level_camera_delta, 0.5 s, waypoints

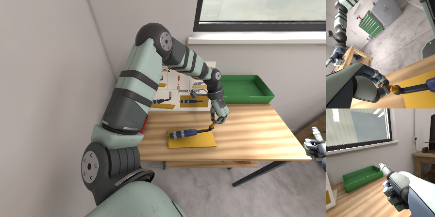R 463 417 209, -46 51 73, 82 -7 57, 0, tips 55 80 67, 19 34 50, 5 31 48, -10 29 45. L 234 477 342, 3 100 1, -49 0 87, 1, tips 14 -32 104, 21 -46 106, 5 -45 105, -8 -35 47. Base. Head 52 49. Camera 1488, 0 75 66, 100 0 0

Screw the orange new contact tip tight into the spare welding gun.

R500500499500500500500t499500500i500504498m500505497r500502497 L500501499502624502499t500491496i497509497m500503498r500499499 B500500500 E499500
